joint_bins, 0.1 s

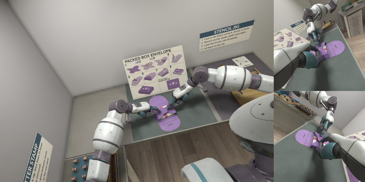R joints 93 37 -68 101 88 -59 -27, 700 23 25, -1 11 -99, 15 98 10, 0, tips 45 96 117, 40 136 149, 7 50 80. L joints 71 57 -40 102 101 -67 -47, 689 245 26, 1 -17 -98, -26 95 -17, 0, tips 44 -96 117, 40 -136 149, 8 -50 81. Torso joints 367. Base. Camera -7 311 991, 70 -4 -71, -26 -95 -20

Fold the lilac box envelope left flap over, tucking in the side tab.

128 128 128 128 128 128 128 0 128 128 128 128 128 128 128 128 128 128 128 128 128 128 128 128 0 128 128 128 128 128 128 128 128 128 128 128 128 128
